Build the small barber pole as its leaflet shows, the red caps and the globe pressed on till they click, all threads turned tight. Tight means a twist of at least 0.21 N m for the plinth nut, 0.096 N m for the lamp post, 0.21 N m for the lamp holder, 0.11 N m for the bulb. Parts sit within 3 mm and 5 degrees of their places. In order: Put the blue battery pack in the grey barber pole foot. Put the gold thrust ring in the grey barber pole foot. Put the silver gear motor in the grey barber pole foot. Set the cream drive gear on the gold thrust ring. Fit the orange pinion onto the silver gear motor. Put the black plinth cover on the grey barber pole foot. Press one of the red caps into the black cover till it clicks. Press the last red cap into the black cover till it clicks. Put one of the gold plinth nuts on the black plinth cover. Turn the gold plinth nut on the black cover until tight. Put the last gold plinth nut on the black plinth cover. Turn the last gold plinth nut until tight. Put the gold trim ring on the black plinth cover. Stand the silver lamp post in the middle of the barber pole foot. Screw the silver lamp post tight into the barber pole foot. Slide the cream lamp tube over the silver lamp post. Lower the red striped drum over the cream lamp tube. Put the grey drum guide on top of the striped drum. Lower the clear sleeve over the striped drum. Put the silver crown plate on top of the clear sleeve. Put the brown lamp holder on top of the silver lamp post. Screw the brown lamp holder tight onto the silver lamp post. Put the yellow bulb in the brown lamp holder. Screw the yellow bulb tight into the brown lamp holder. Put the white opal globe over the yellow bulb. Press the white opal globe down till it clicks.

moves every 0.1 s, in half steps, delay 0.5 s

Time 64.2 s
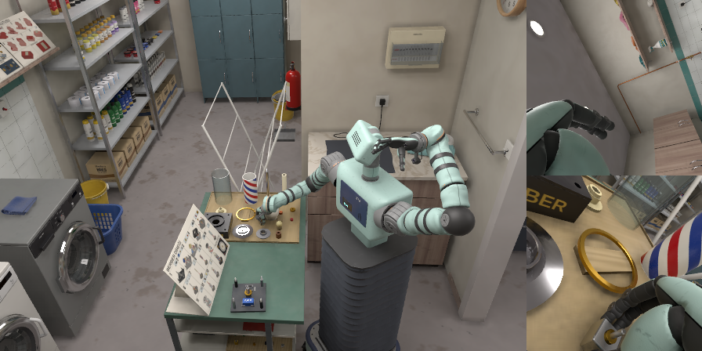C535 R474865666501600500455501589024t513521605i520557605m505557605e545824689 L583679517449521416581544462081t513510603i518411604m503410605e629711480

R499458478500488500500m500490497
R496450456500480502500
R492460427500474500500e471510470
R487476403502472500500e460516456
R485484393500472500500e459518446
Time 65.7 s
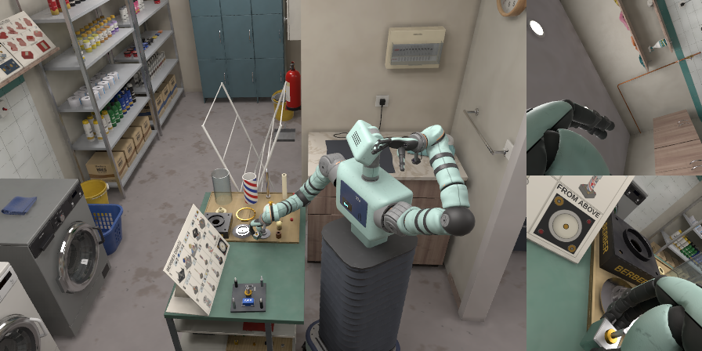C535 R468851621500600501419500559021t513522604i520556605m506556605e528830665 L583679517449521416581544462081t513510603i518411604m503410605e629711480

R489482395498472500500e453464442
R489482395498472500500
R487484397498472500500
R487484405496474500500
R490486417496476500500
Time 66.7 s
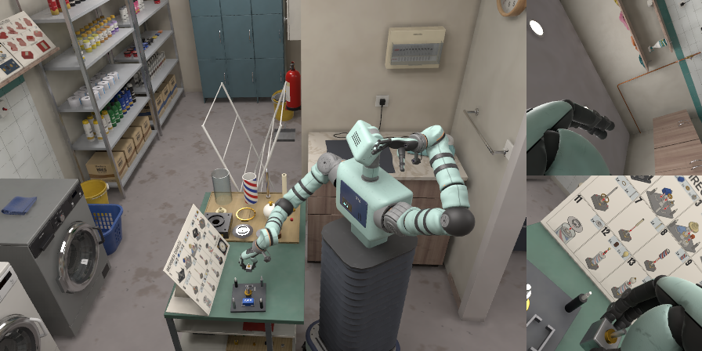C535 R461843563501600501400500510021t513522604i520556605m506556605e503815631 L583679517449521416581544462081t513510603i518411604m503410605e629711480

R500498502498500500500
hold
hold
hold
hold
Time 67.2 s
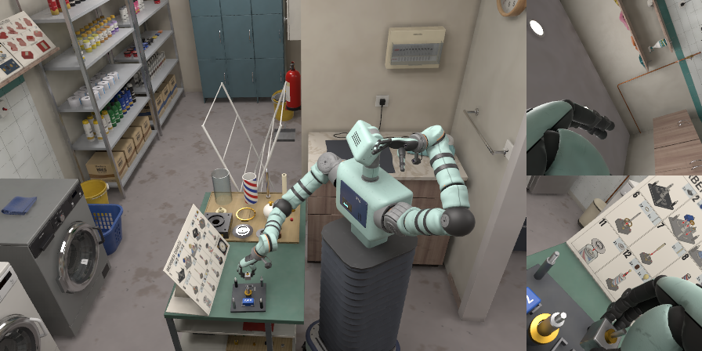C535 R460844555500600501400500502021t513522604i520556605m506556605e502812626 L583679517449521416581544462081t513510603i518411604m503410605e629711480

R502498504
hold
R502496504
hold
hold
R502498502502498498500
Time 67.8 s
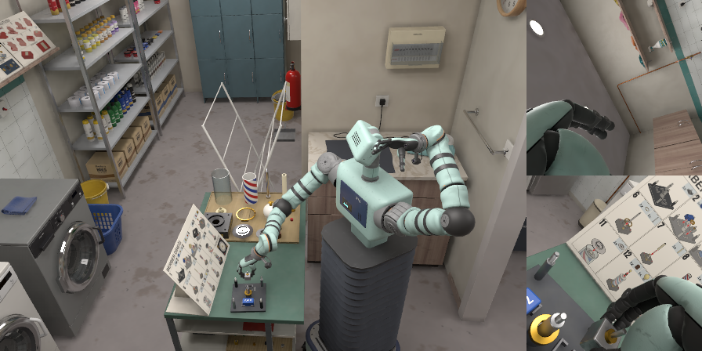C535 R460844555500600500400500502021t513522604i520556605m506556605e502812627 L583679517449521416581544462081t513510603i518411604m503410605e629711480

R500504504504498498500
R500522504e498496500
R500540502502500500500e500500502
R500552504
R502556504
R502542502
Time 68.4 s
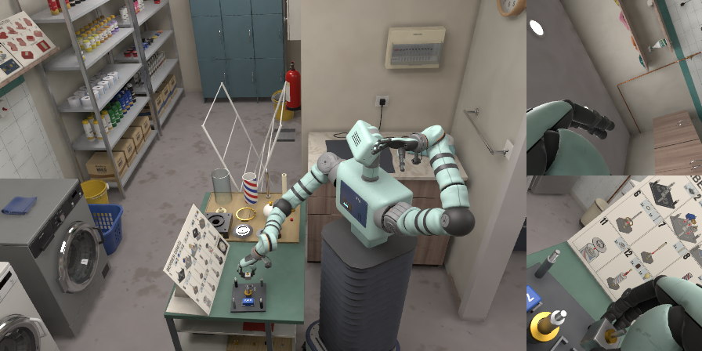C535 R460845555501600501400501501021t513522604i520556605m506556605e502812627 L583679517449521416581544462081t513510603i518411604m503410605e629711480

R502526502
R502510502
hold
hold
hold
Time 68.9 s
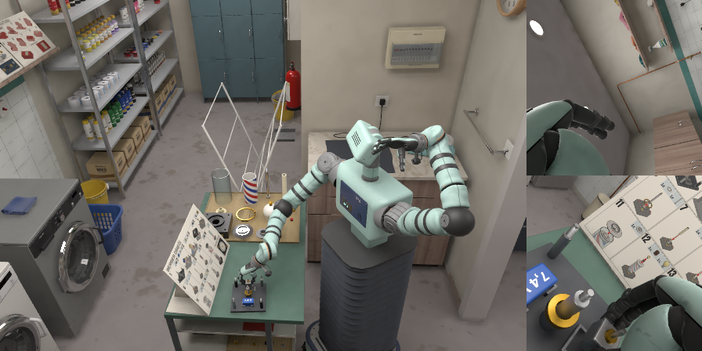C535 R460858556501600503400501501021t513522604i520556605m506556605e503813627 L583679517449521416581544462081t513510603i518411604m503410605e629711480

R502496500508498508500
R504496498515498515500
R504496498519500519500
R506496498519500519500
R504500500511500511500
R502504500t500518495m499490496
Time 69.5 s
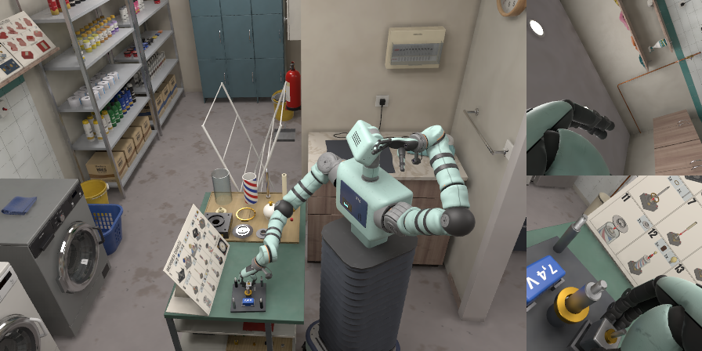C535 R460860556500600503400500501021t513522604i520556605m506556605e503814627 L583679517449521416581544462081t513510603i518411604m503410605e629711480

R502502502
R504498504500500498500
R500498504499500484500
R496500502499502472500e488482491
R496500498499502480500
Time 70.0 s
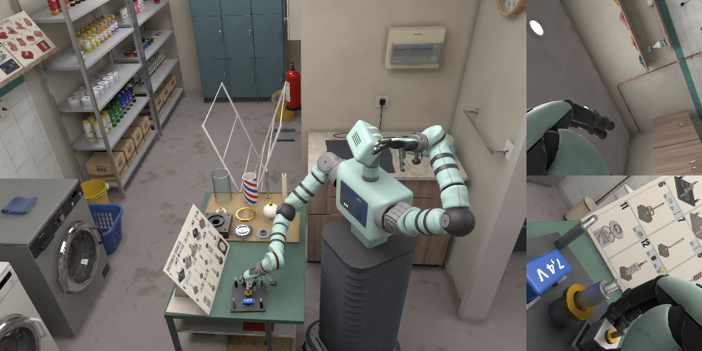C535 R461861555487598517401487499021t513522604i520556605m506556605e506814621 L583679517449521416581544462081t513510603i518411604m503410605e629711480

R500498498496500492500
R502498504484500499500
R503500510472500501500
R502502508478500501500
R500502506
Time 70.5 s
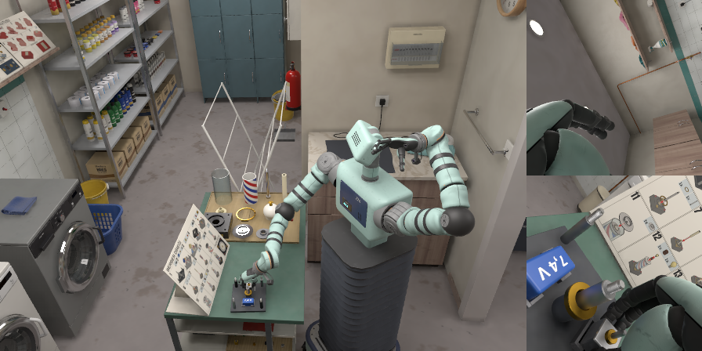C535 R460862555500599517400500500021t513523604i520556605m505556605e505812620 L583679517449521416581544462081t513510603i518411604m503410605e629711480

R502504504
R502502502
R500500500
hold
R502500502
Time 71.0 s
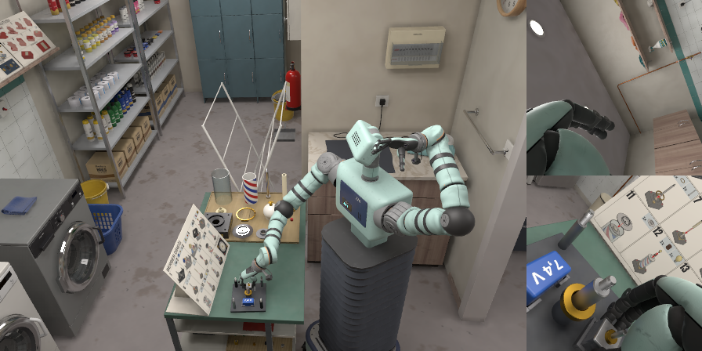C535 R460863555501600503400501500021t513523604i520556605m505556605e504814626 L583679517449521416581544462081t513510603i518411604m503410605e629711480

hold
R500496502
hold
hold
hold
R502498502t501516495i499493498m500492496
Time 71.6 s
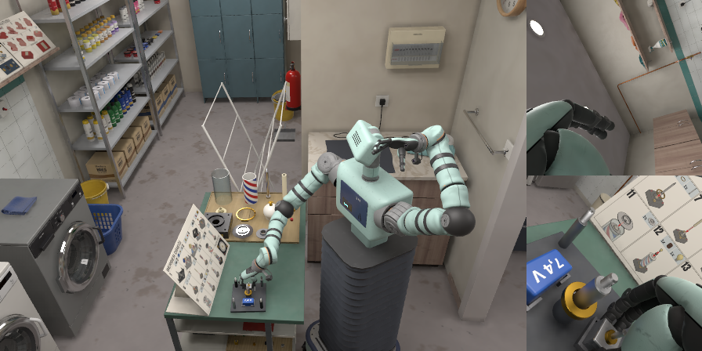C535 R460863555501600502400501500021t513522605i520556605m505556605e504814627 L583679517449521416581544462081t513510603i518411604m503410605e629711480

Rt500507499i499497500m500496499
R502500502t500499500i500501500m500501500
Rt500499500i500501500
Rt500499500i500502500m500502501
Rt500498500i500502500m500503501
Rt500495500i500505500m500506501
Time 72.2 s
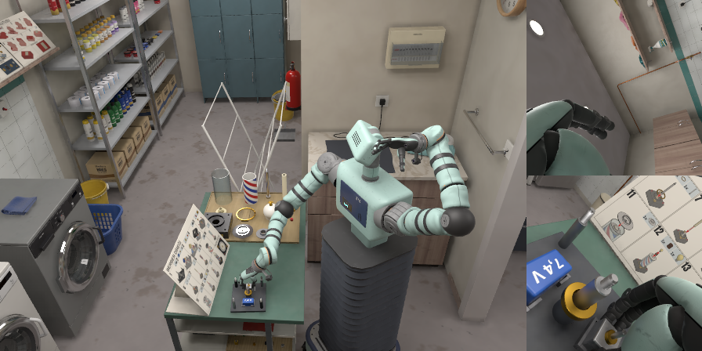C535 R460863555501600503400501500021t513522605i520556605m505556605e504814627 L583679517449521416581544462081t513510603i518411604m503410605e629711480

Rm500508500
Ri500503500m500508500
Rt500499499m500504500
Rm501500500
Rm500498500
R502496504
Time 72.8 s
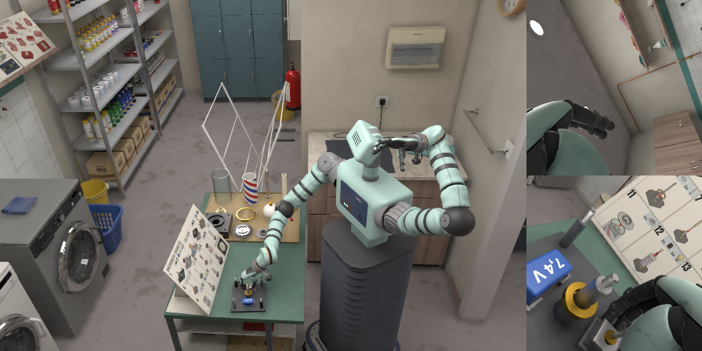C535 R460863555501600503400501500029t513518605i520560605m505558605e504814627 L583679517449521416581544462081t513510603i518411604m503410605e629711480

hold
hold
R500486502
R500472500
R502456502
R502444504
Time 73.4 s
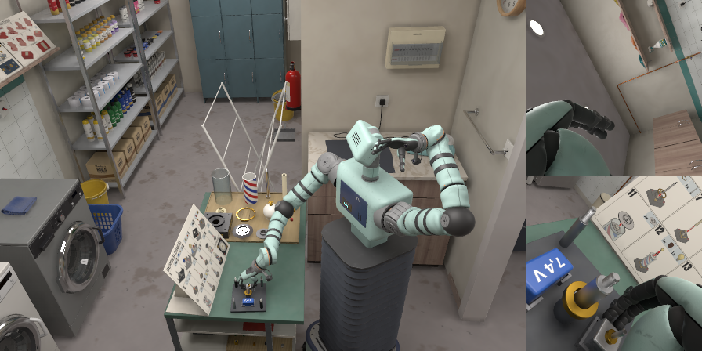C535 R460864555501600503400501500034t513516604i520562605m505563605e504814627 L583679517449521416581544462081t513510603i518411604m503410605e629711480

R497436518500504500500
R490434536500506500500e489492523
R481446563500508500500e488494547
R473462589500508500500e491500566
R471470601500508500500e494502576
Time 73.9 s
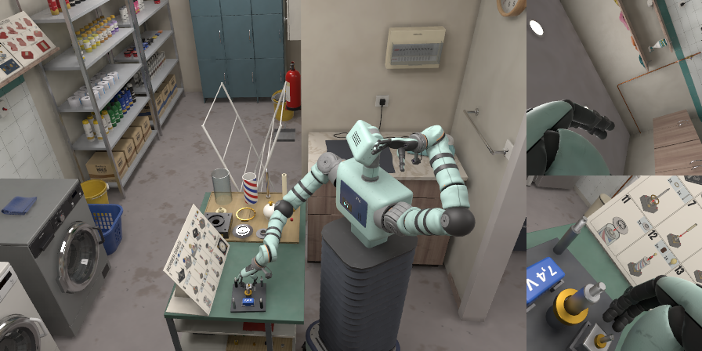C535 R460858555501600503400501500034t513516604i520562605m505562605e503814627 L583679517449521416581544462081t513510603i518411604m503410605e629711480

R469470605500510500500e496496576
R469470605500510500500e498490576
R469470603500510500500
R471474601502510500500
R471476603502508500500
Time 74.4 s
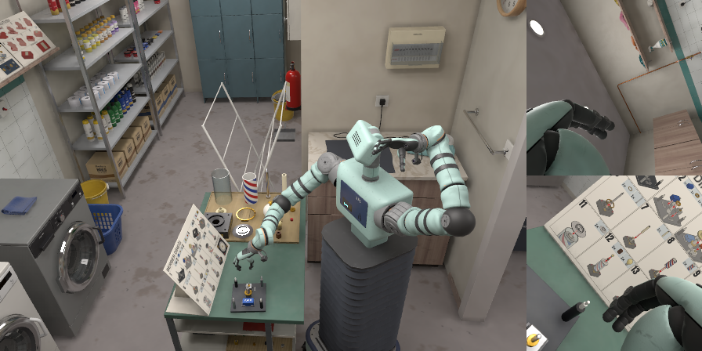C535 R456844568501600502400501505034t513516604i520562605m505562605e501813637 L583679517449521416581544462081t513510603i518411604m503410605e629711480

R469480603500508500500
R469484603500510500500
R469490605500510500500
R469498605500510500500e517472567
R469504603500510500500
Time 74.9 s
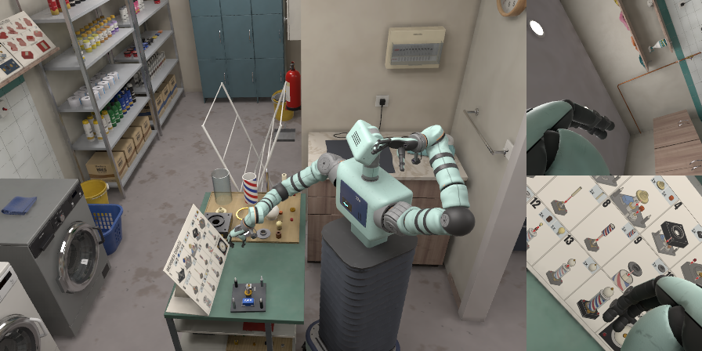C535 R447836596501600501401500514034t513516604i520562605m505562605e501810658 L583679517449521416581544462081t513510603i518411604m503410605e629711480

R471508603500510500500
R471514603500508502500
R471520601502508502500
R471526599502510500500
R471530597500510500500
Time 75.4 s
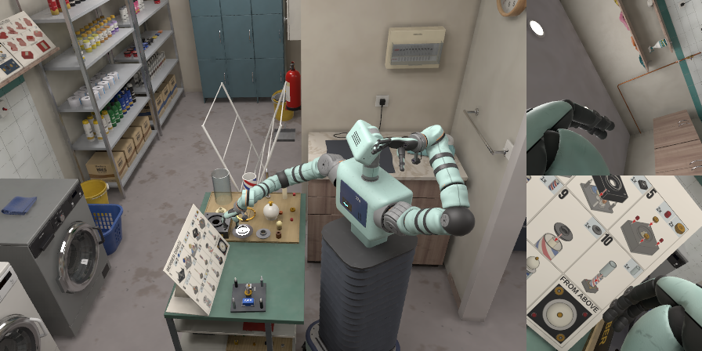C535 R438834625501600501403501523034t513516604i520562605m505562605e505804678 L583679517449521416581544462081t513510603i518411604m503410605e629711480

R471532597500508502500
R471532597500508502500
R473532597500510502500
R473532595500510502500
R473532589500508502500
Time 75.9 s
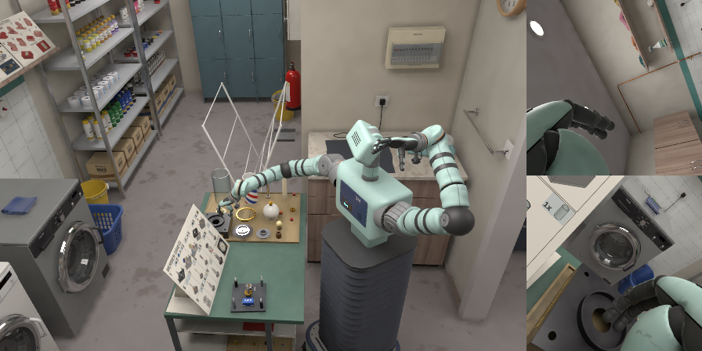C535 R430839653501600501405501531034t513516604i520562605m505562605e511799690 L583679517449521416581544462081t513510603i518411604m503410605e629711480

R476528579502508502500
R483524555
R493522528
R498514508
hold
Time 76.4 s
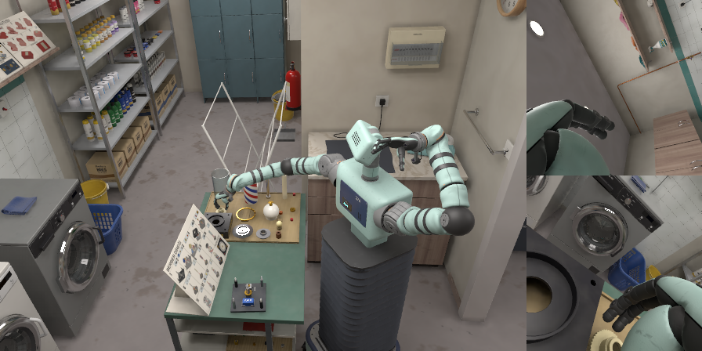C535 R421849680501600500408501539034t513516604i520562605m505562605e513798693 L583679517449521416581544462081t513510603i518411604m503410605e629711480

R502496498500502500500
hold
Rt500498500i500503500m500503500
R502502498t500494500i500507500m500507500
R502512498500500502500
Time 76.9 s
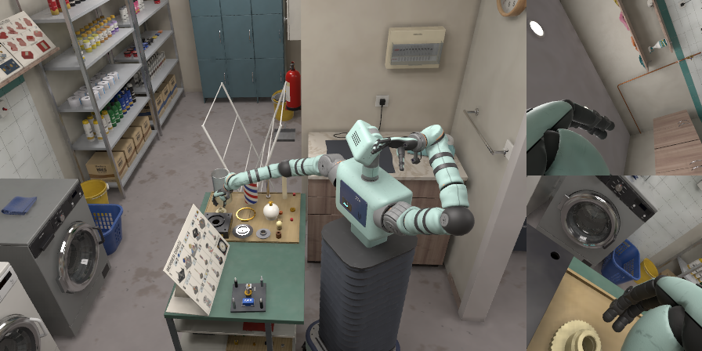C535 R417856693500600500409500542034t513516604i520562605m505562605e511799690 L583679517449521416581544462081t513510603i518411604m503410605e629711480

R502520498m500504500
R502526498
R502526498
R500518500
R500508500
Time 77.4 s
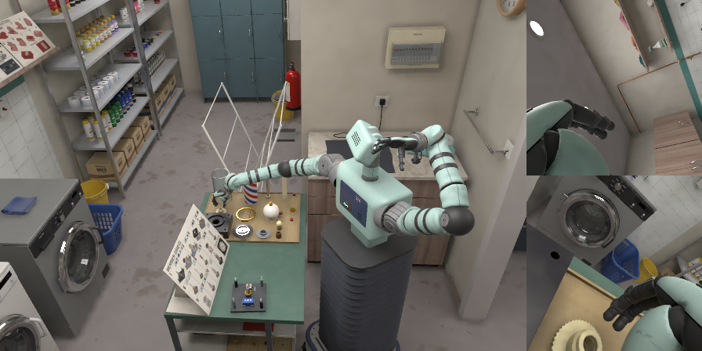C535 R417857693501600500410501543038t513514604i520564605m505565605e511799690 L583679517449521416581544462081t513510603i518411604m503410605e629711480

hold
hold
hold
R502496498
Rt500506500i500495500m500496500
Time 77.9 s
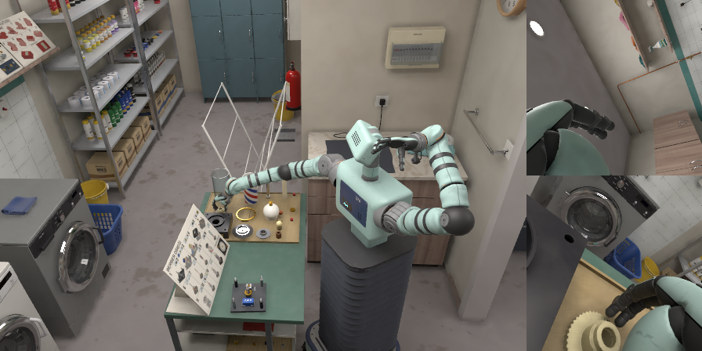C535 R417864693500600500410500543046t513510604i520569605m505569605e510802687 L583679517449521416581544462081t513510603i518411604m503410605e629711480

Rm500495500
Ri500495500
Rt500504500i500495500m500495500
Rt500503500i500496500m500496500
Rt500503500i500496500m500496500
Rt500503500i500496500m500496500
Ri500496500m500496500
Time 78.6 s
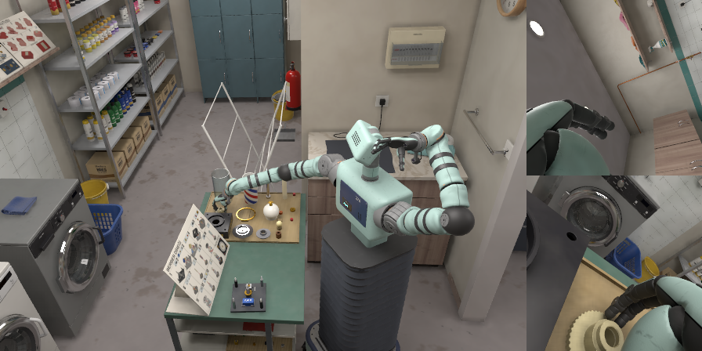C535 R417864693500600500410500543040t513513604i520566605m505566605e510802687 L583679517449521416581544462081t513510603i518411604m503410605e629711480

Rt500501500i499500500m501500500
Rt501510498i499497499m500496498
Rt502520495i499492498m500492497
Rt502524493i499489497m499489496
R502492500t502522494
R502478500t502522493i499488497m500488496
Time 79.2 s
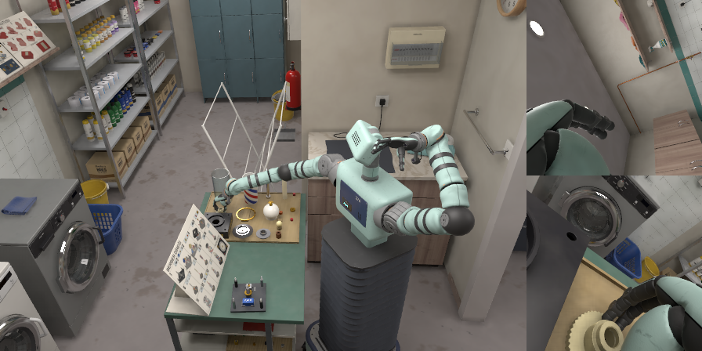C535 R417864693500600500410500543030t513517604i520559605m505559605e510802687 L583679517449521416581544462081t513510603i518411604m503410605e629711480

R502458498500494500500
R504432494500484500500
R511418479500476500500
R525426447500472500500e522464541
R534440420500470500500
R541450408500470498500
